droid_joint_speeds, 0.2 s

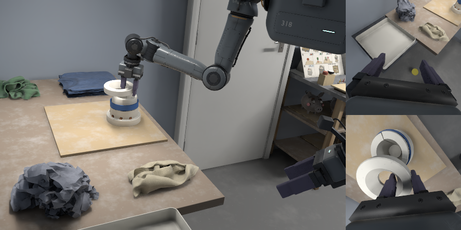R joints 8 3 76 102 -32 -105 -69, 213 -637 177, 0 -8 -100, -42 91 -7, 40. L joints 73 48 -89 84 -40 21 -137, 592 154 298, 19 -71 -67, -98 -13 -14, 94. Torso joints 676. Base. Camera 1292 282 735, -77 -49 -42, -57 82 9

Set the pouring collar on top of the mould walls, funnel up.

[0.06, 0.00, 0.50, 0.06, 0.02, 0.01, -0.32, 0.66, 0.00, -0.01, 0.00, -0.01, 0.00, 0.00, 0.00, 0.00, 0.000, 0.000, 0.000, 0.00]
